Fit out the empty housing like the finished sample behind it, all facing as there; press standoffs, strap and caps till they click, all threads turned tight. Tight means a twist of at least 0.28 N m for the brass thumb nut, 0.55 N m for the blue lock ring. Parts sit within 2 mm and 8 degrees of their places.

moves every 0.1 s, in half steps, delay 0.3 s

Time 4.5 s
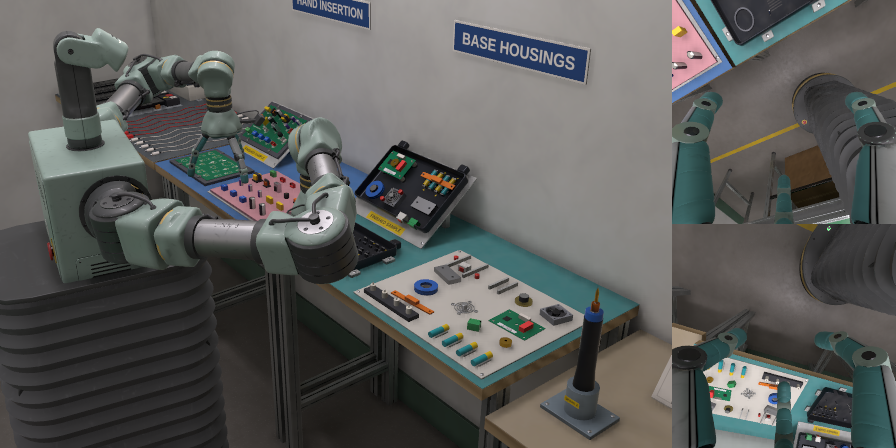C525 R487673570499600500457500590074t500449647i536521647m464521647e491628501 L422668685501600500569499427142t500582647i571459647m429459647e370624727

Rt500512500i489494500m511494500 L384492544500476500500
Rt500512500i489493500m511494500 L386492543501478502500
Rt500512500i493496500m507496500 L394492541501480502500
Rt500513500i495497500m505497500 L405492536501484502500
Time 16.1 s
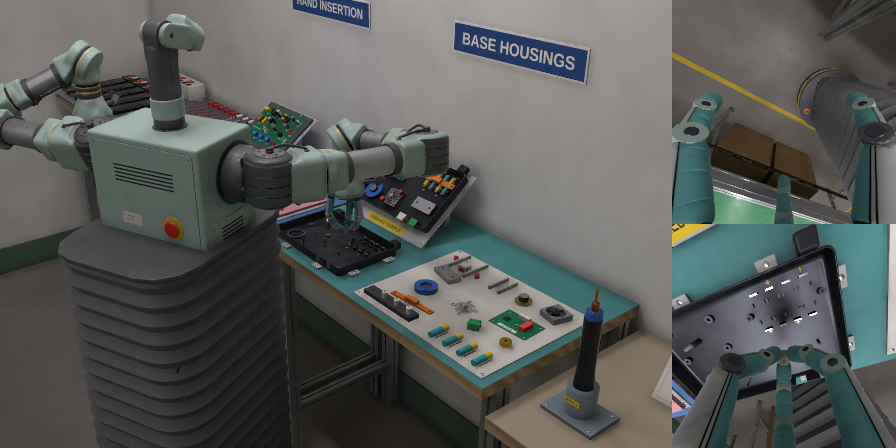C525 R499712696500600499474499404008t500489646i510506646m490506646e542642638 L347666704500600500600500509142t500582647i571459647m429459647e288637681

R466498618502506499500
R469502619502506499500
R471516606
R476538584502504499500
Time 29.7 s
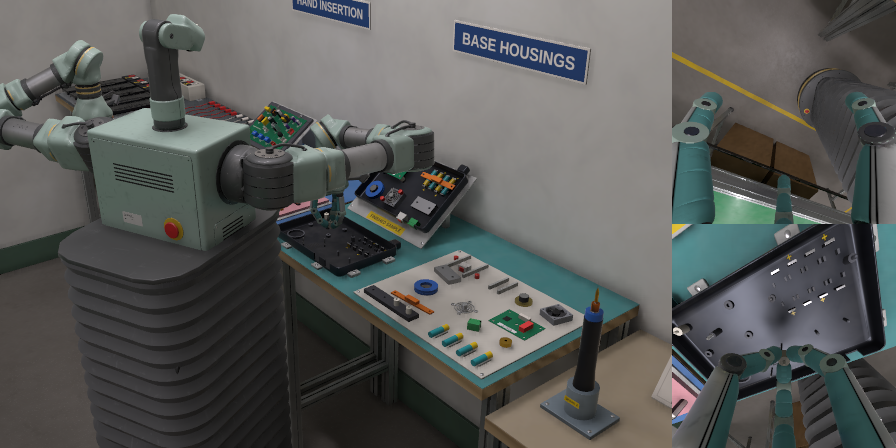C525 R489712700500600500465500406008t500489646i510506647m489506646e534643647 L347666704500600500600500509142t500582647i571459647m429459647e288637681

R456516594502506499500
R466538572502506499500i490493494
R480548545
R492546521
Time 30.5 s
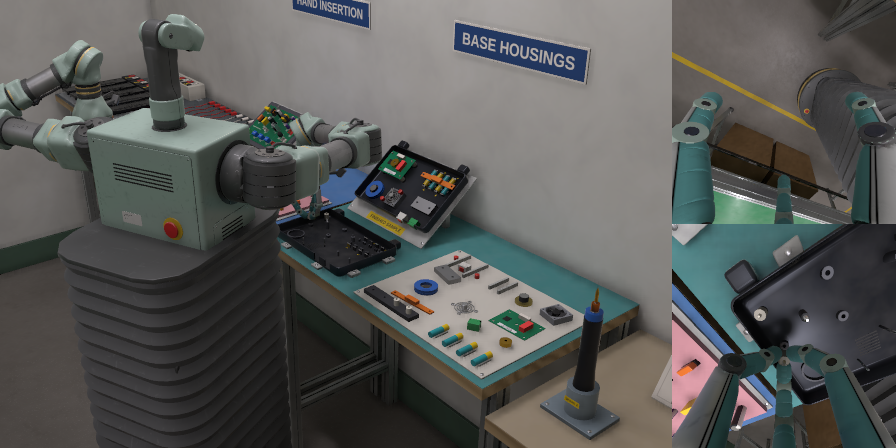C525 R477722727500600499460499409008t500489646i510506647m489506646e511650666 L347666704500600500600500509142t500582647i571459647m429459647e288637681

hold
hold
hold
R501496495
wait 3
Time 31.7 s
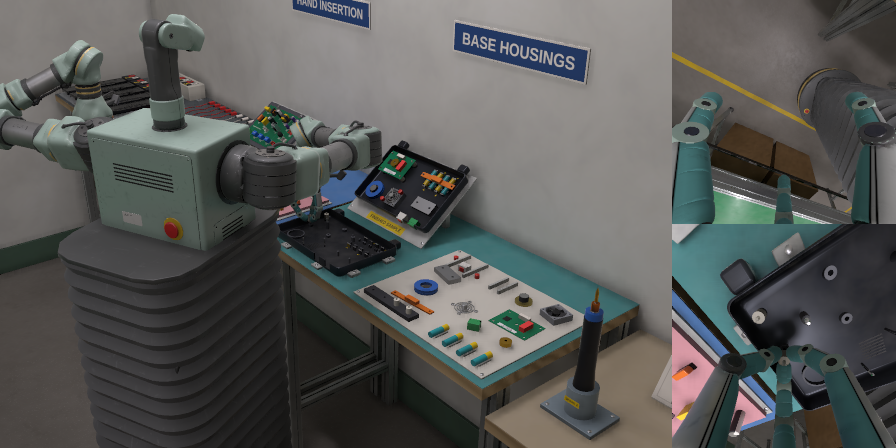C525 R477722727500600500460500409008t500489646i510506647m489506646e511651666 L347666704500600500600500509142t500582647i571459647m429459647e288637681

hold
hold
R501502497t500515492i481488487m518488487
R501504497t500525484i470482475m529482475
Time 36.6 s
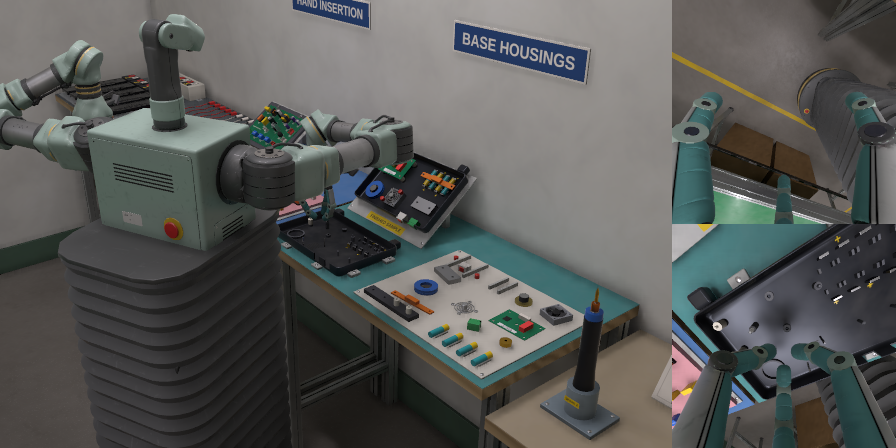C525 R488713705500600501463501407021t500481646i516509646m484509646e534644648 L347666704500600500600500509142t500582647i571459647m429459647e288637681

R552498389500490500500
R552498389498490501500
R552498389498492501500
R554498388498492501500
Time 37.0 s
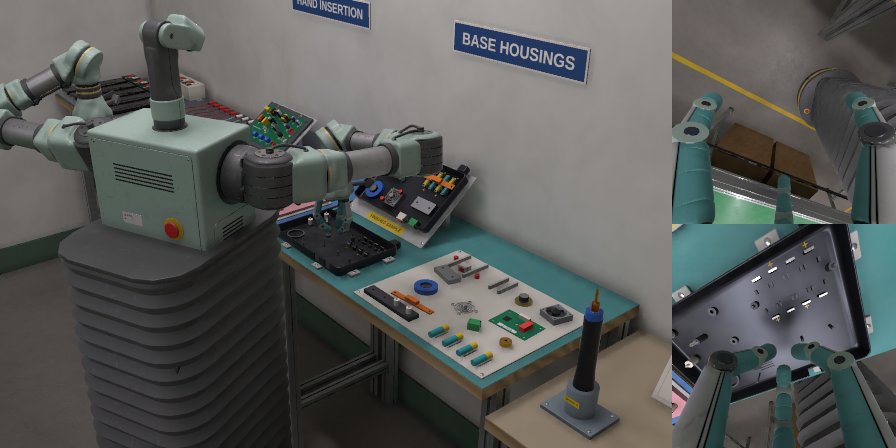C525 R497713684500600501468501405021t500481646i516509646m484509646e546644630 L347666704500600500600500509142t500582647i571459647m429459647e288637681

R552498389499492498500
R552498389499490498500
R551498387500490500500
R552498389498492501500
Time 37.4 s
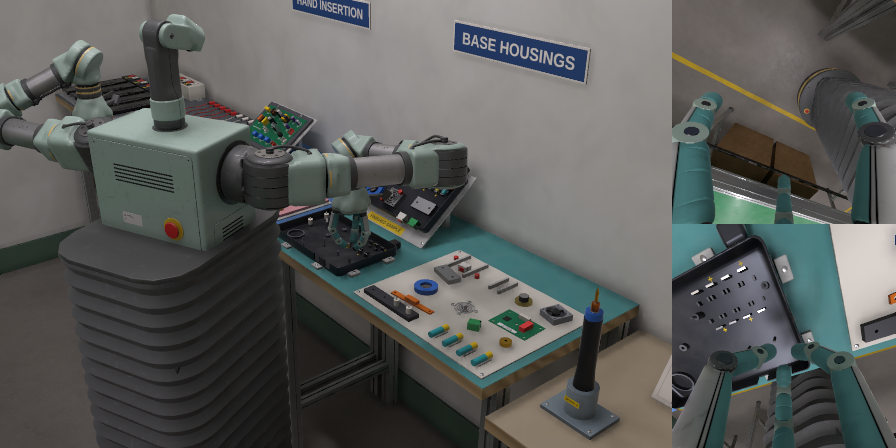C525 R507713664500600500474500403021t500481646i516509646m484509646e554642608 L347666704500600500600500509142t500582647i571459647m429459647e288637681

R552498389498492501500
R552500389499494498500
R552500392500494500500
R546504402500494500500
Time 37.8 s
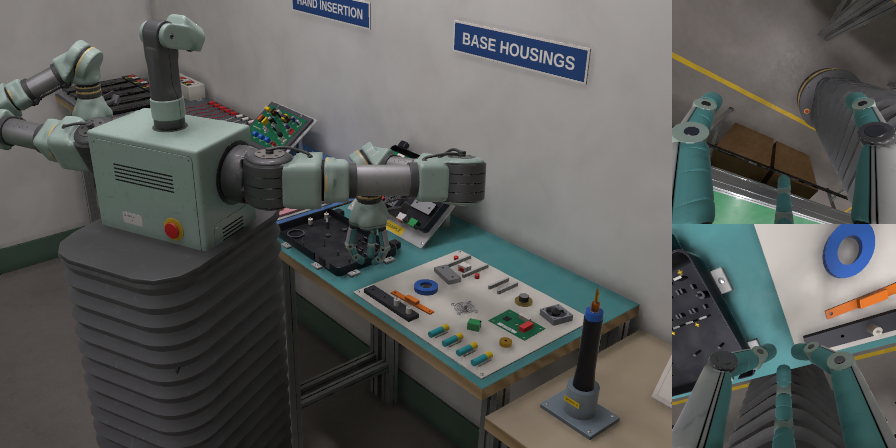C525 R518713641500600500480500402021t500481646i516509646m484509646e557641583 L347666704500600500600500509142t500582647i571459647m429459647e288637681

R538508416
R524516443
R514522468499498498500
R504516488
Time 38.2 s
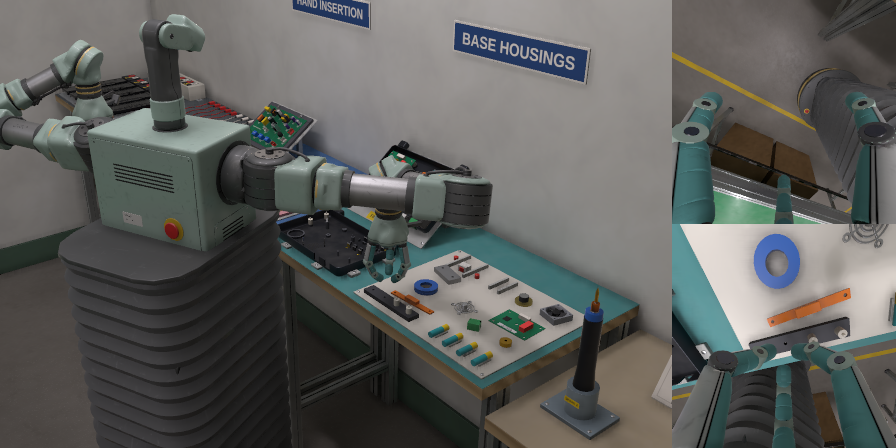C525 R526713624499600501484501401021t500481646i516509646m484509646e552640557 L347665704500600500600500509142t500582647i571459647m429459647e288637681

hold
hold
hold
hold
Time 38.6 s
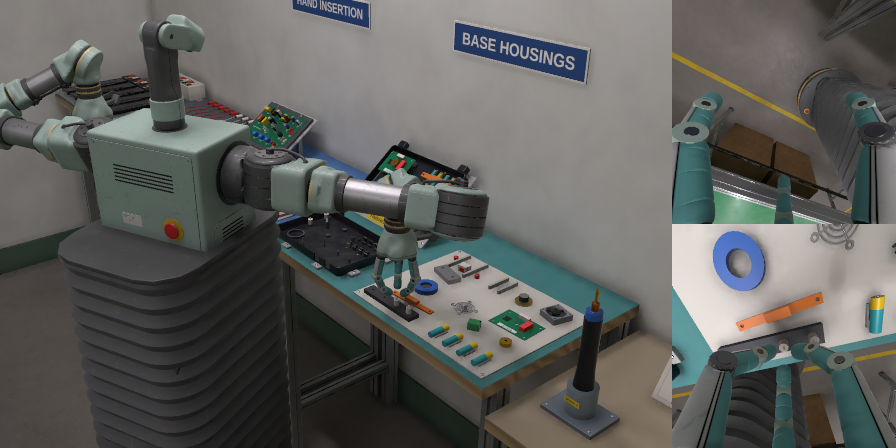C525 R529717618500600500485500401021t500481646i516509646m484509646e550640553 L347666704500600500600500509142t500582647i571459647m429459647e289637681

hold
R500500500
R498500501
hold
hold
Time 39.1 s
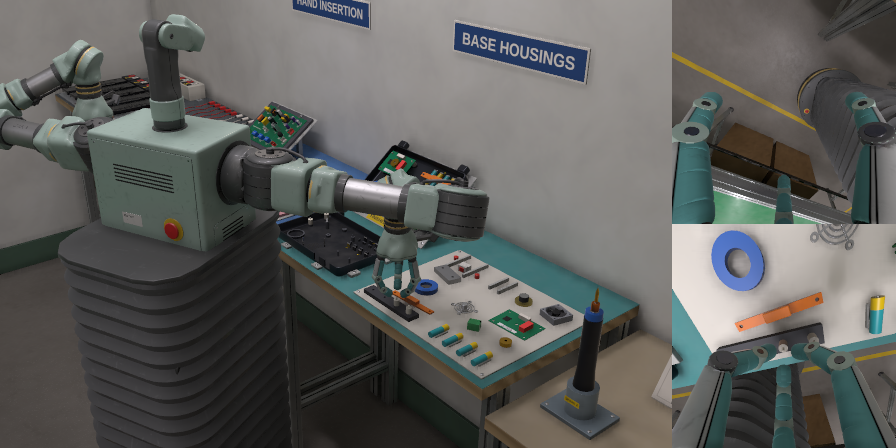C525 R529717618500600500485500401021t500481646i516509646m484509646e550640553 L347666704500600500600500509142t500582647i571459647m429459647e288637681

hold
R499504498
R499512498
R499520498
R499524498
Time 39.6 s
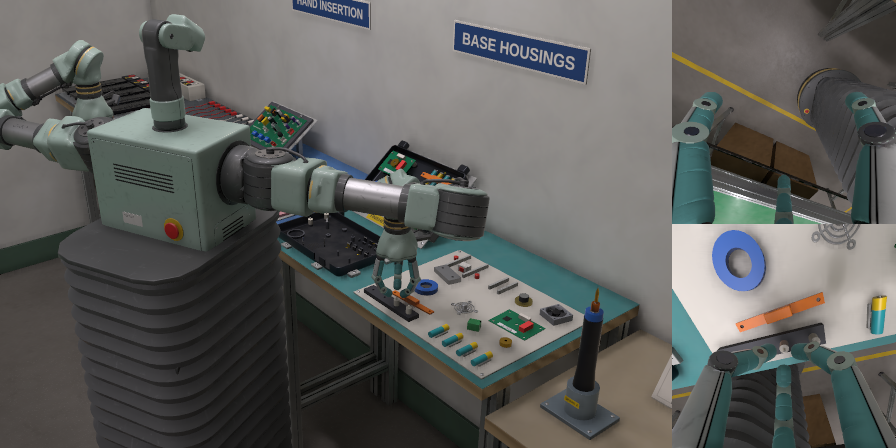C525 R529717618500600500485500401021t500481646i516509646m484509646e550640554 L347666704500600500600500509142t500582647i571459647m429459647e288637681

R500522500
R501520497
hold
R499504498
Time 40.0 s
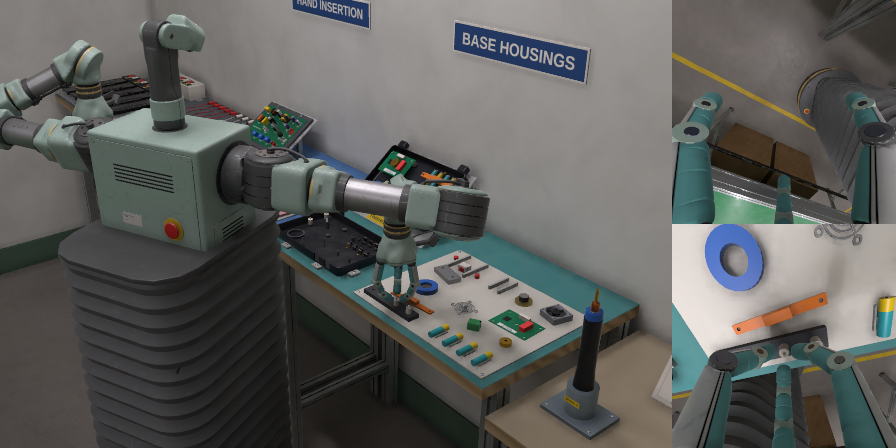C525 R528721618500600500485500401021t500481646i516509646m484509646e551641555 L347666704500600500600500509142t500582647i571459647m429459647e288637681

hold
hold
hold
Rt500503500i497498500m503498500
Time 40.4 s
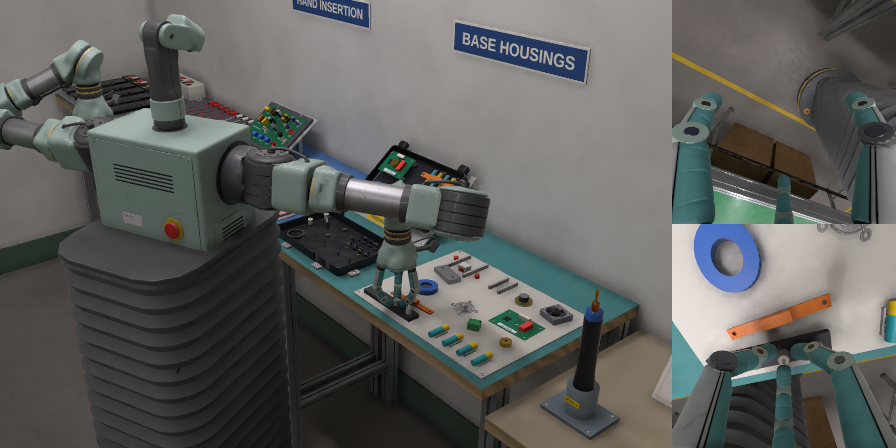C525 R529723619500600500485500401021t500481646i516509646m484509646e551642556 L347666704500600500600500509142t500582647i571459647m429459647e288637681

Rt500504500i496498500m504498500
hold
Rt500504500i496498500m504498500
Rt500504500i496498500m504498500
Rt500504500i496498500m504498500
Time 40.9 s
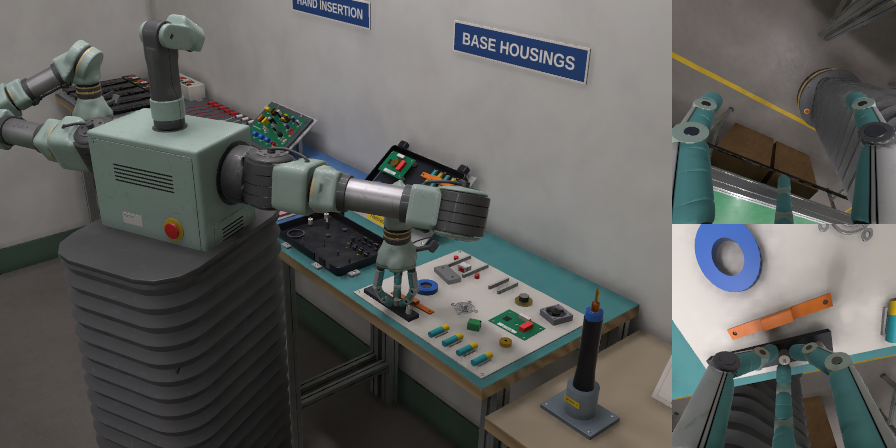C525 R529723619500600500485500401014t500485646i513507646m487507646e551642556 L347666704500600500600500509142t500582647i571459647m429459647e288637681

Rt500501499i498498498m502499498
Rt500504498i494496496m506496496
Rt500507496i490494493m510494493
Rt500508496i489494494m510494494
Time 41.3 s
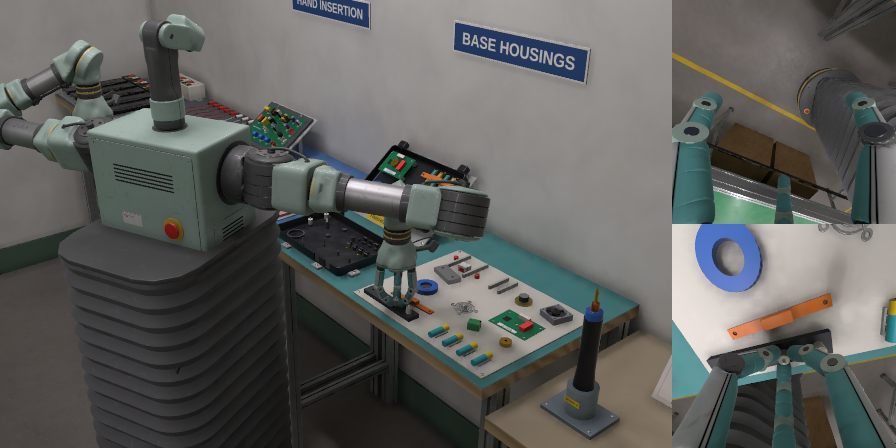C525 R529723619500600500485500401010t500487646i511506647m489506647e551642556 L347666704500600500600500509142t500582647i571459647m429459647e288637681

R499496498
R499486498i490495495
R500472500
R498454508
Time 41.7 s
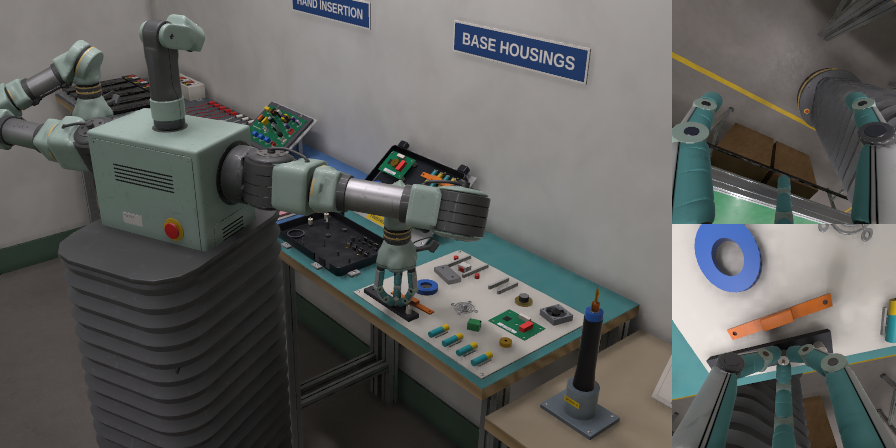C525 R529723618500600500485500401008t500488646i510506646m490506646e551642556 L347666704500600500600500509142t500582647i571459647m429459647e288637681

R493442523500498500500
R482448555500496500500
R472462589500494500500e533492609
R467480613500492500500e532492642
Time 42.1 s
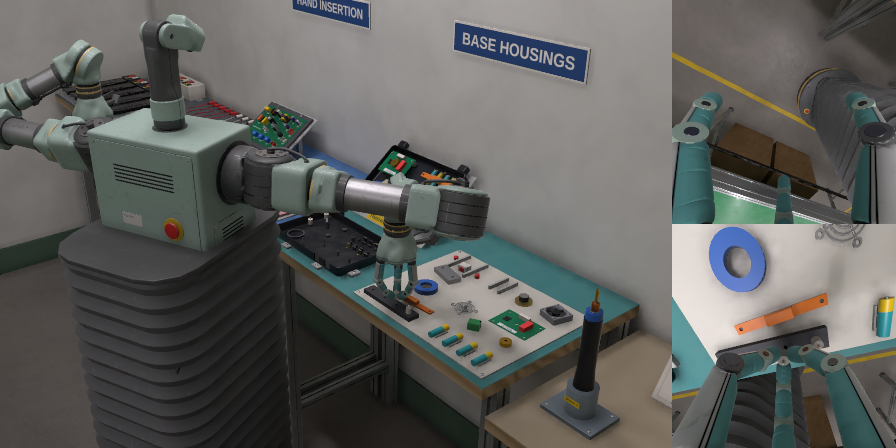C525 R528716620500600500485500401008t500488646i510506646m490506646e551641556 L347665704500600500600500509142t500582647i571459647m429459647e288637681

R465490621500492500500
R464496619500492500500
R462498619501492502500
R463498618501490502500
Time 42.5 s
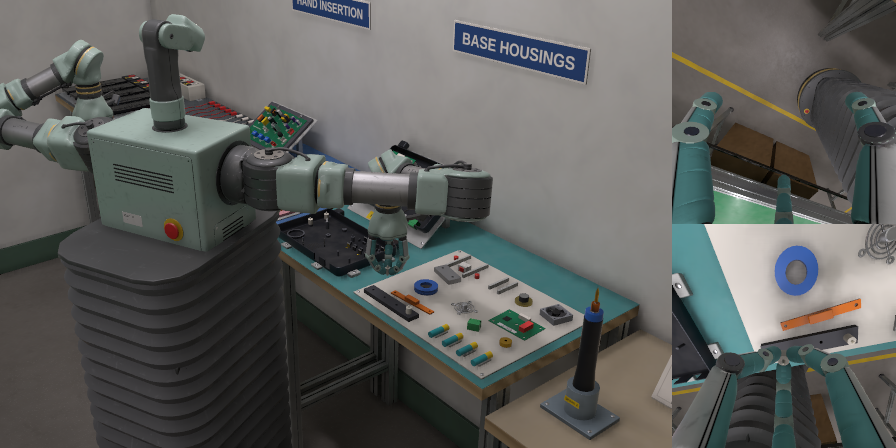C525 R522712642500600500490500400008t500488646i510506646m490506646e556639579 L347666704500600500600500509142t500582647i571459647m429459647e288637681

R464498619501490502500
R464498619502490499500
R465496621502490499500
R464496619502490499500
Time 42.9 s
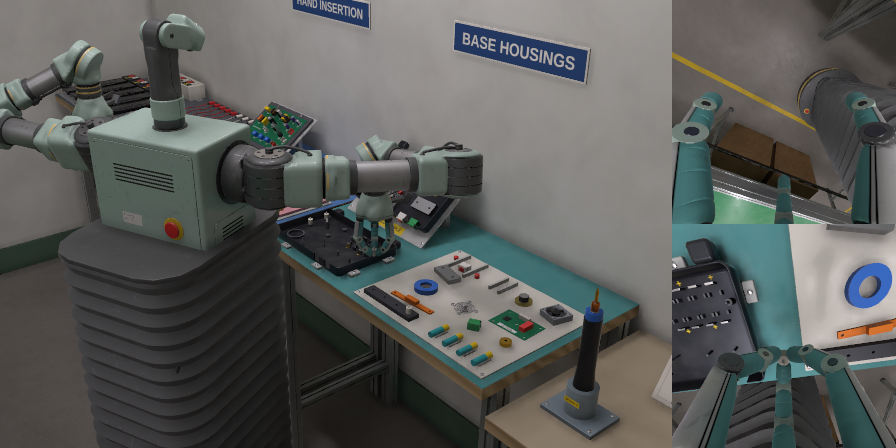C525 R516712662499600499495499400008t500488646i510506646m490506646e555640604 L347666704500600500600500509142t500582647i571459647m429459647e288637681

R464496619502490499500
R464498619502490499500
R464498619502490499500
R466500618502492499500
